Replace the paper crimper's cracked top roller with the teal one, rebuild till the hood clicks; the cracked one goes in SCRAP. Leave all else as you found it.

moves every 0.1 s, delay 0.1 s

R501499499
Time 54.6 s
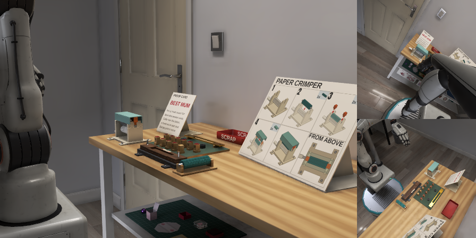C510 R358532599500600499586500552136t521485675i530648677m506649678r482650673l460647646e400464500

Ri499500500m500498500
Ri497500500m500473498r500485502l500497502
Ri494500500m501437479r501441491l502469509
Ri493500499m502423446r502416458l509424494
Rm503444439r503429424l511414454
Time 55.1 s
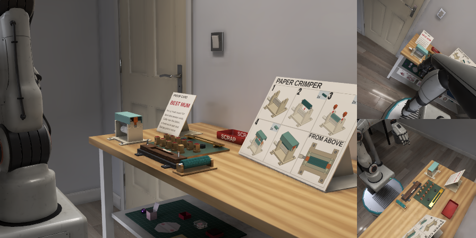C510 R358532599500600499586500552119t521485675i525648677m506601666r483608670l461627654e400464500

R501500500m502477456r501467434l506445433
Rm501495483r501494465l502484452
Rm500498491l500502479
Ri499501500m500500494r501501497l501501493
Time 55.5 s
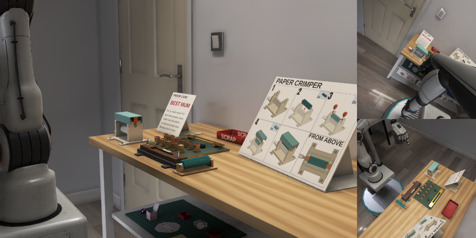C510 R358532599500600499586500552097t521484675i522643678m509562611r485556596l469554591e400464500

R507500502t500506501i499496500l501501495
R516501507t500511501i500490500
R526502514t500514501i500488500
R535503520t500513500i500489500
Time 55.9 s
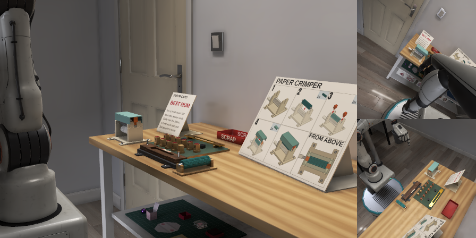C510 R362533601500600499585500552085t522493676i521635678m509562606r486557594l470555585e400464500

R542505523t500512500i500495500
R545505524501499500500t500506500i500495500
R545505525t500506500i500496500
R545505525t500511500i500489500m500500498r500500499l500500498
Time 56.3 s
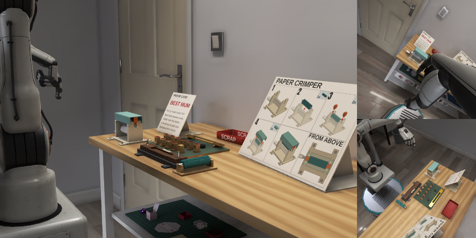C510 R380535612499600498585502553068t522505677i521627678m509562606r486557594l470555585e401464499

R545506524t500503500i500498500m500500499r500500501l501500500
R546505525t500511500i500490500m500500498r500500499l500500499
R545506525502500499500t500496500i500504500m500500501r500500501l500500501
R545506525
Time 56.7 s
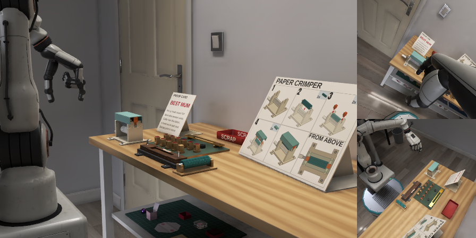C510 R400538623499600498585502553054t522515677i521618678m509562604r486557593l470555584e401464501

R546506525
R545507525l501500500
R545508525502499499500
R544508524
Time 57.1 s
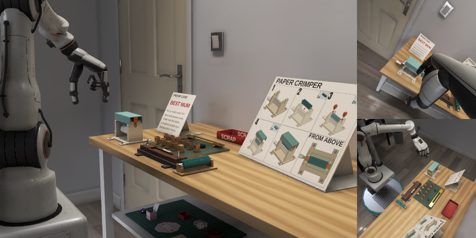C510 R419542634499600498585502553063t522509677i521624678m509562605r486557594l470555585e401465509

R545508524
R545510525
R542511523
R538512521
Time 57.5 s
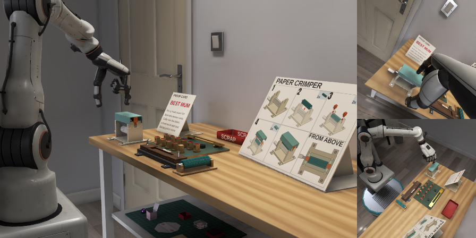C510 R439546644498600499584502554063t522509677i521624678m509562605r486557594l470555585e404467520

R531512517502500498500
R521512511
R511508505
hold
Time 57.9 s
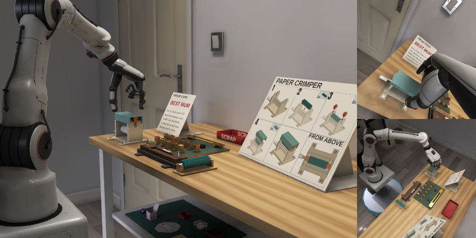C510 R450552651499600499584501554063t522509677i521624678m509562605r486557594l470555585e407470528

R500499500
hold
hold
hold
hold
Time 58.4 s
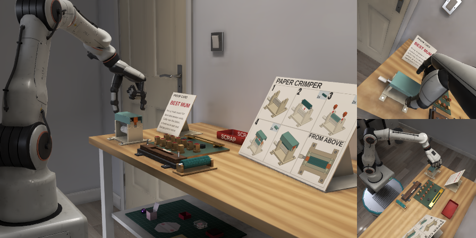C510 R451552651500600500584500554063t522509677i521624678m509562605r486557594l470555585e407470529

R499498498
hold
hold
hold
R499503500t500504500i500497500
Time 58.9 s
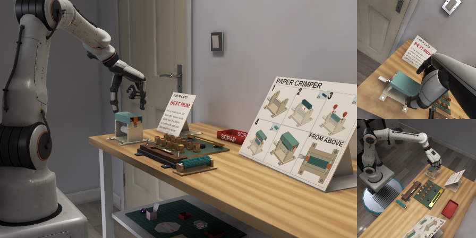C510 R451552651500600500584500554063t522509677i521624678m509562605r486557594l470555585e407470528

R498508502t500506500i500496500
R497513502i500496500
R498515501t500505500i500496500
R499513500t500504500i500495500
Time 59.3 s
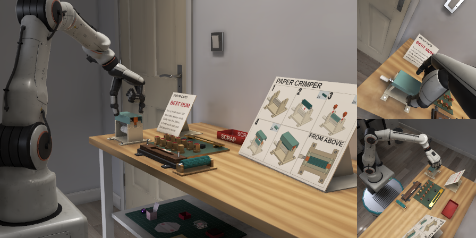C510 R450556652500600500584500554056t522514677i521620678m509562605r486557594l470555585e407470530

R500510499t500504500
R500506499t500504500i500495500
R500503499t500504500i500495500
Rt500504500i500495500
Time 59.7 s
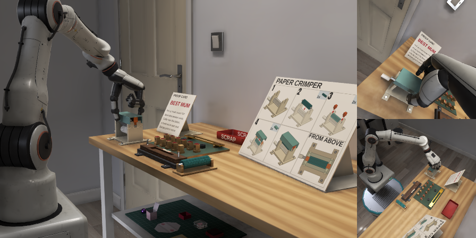C510 R450561653500600500584500554048t522519677i521614678m509562605r486557594l470555585e408471531

Rt500504500i500495500
Rt500504500i500495500
Rt500504500i500495500
Rt500504500i500495500
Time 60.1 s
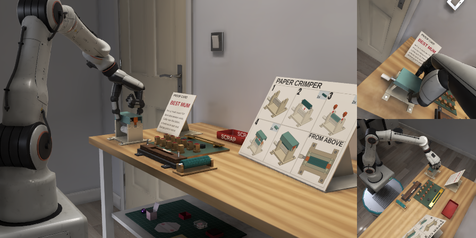C510 R450561653500600500584500554040t522524677i522608678m509562605r486557594l470555585e408471531

Rt500504500i500494500
Rt500505500i500494500
Rt499500500i500494500
Ri499494500
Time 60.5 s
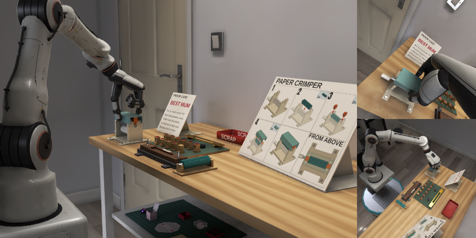C510 R450561652500600500584500554034t522527677i522602678m509562605r486557594l470555585e408471531

Rt500506499i500494499r500500499
Rt501517497i501486496m500500496r500500496l500501497
Rt502527495i503477494l501500496
R500497499t502528494i503475493m500500495r500500496l501501496
R500488499t502528494i503475493m500500495r500500496l501501496
